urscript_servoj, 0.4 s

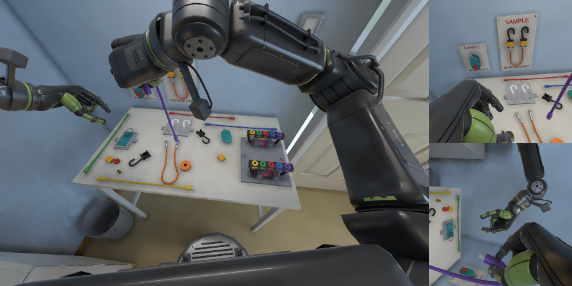R joints 100 15 -67 109 68 -64 -21, 435 129 1218, 77 19 -61, -25 97 0, 2, tips 19 35 124, 16 60 125, 7 45 62, -10 43 56, -22 42 51. L joints 69 80 -49 112 91 -63 48, 472 301 1109, 6 -51 -86, -100 -10 -1, 21, tips 15 -21 124, 15 -72 125, 6 -43 74, -10 -40 66, -21 -39 60. Torso joints 422. Base. Head -5 50. Camera 98 -4 1387, 64 -6 -77, -9 -100 0
servoj([1.7438, 0.2551, -1.1670, 1.9005, 1.1888, -1.1175, -0.3715]) # right
rq_move(249) # right
set_thumb([0.019, 0.035, 0.124]) # right
set_index([0.016, 0.060, 0.125]) # right
set_middle([0.007, 0.045, 0.062]) # right
set_ring([-0.010, 0.043, 0.056]) # right
set_little([-0.022, 0.042, 0.051]) # right
servoj([1.2068, 1.3920, -0.8587, 1.9610, 1.5923, -1.1007, 0.8380]) # left
rq_move(199) # left
set_thumb([0.015, -0.021, 0.124]) # left
set_index([0.015, -0.072, 0.125]) # left
set_middle([0.006, -0.043, 0.074]) # left
set_ring([-0.010, -0.040, 0.066]) # left
set_little([-0.021, -0.039, 0.060]) # left
set_torso([0.422])
set_base([0.000, 0.000, 0.0000])
set_head([-0.0876, 0.8722])

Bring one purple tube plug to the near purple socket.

servoj([1.7441, 0.2563, -1.1667, 1.9023, 1.1883, -1.1178, -0.3709]) # right
rq_move(255) # right
set_thumb([0.018, 0.046, 0.121]) # right
set_index([0.018, 0.049, 0.121]) # right
set_middle([0.007, 0.045, 0.063]) # right
set_little([-0.021, 0.042, 0.051]) # right
servoj([1.2070, 1.3920, -0.8587, 1.9629, 1.5908, -1.1003, 0.8402]) # left
set_thumb([0.015, -0.022, 0.125]) # left
set_index([0.014, -0.072, 0.125]) # left
set_base([-0.013, 0.019, -0.2482])
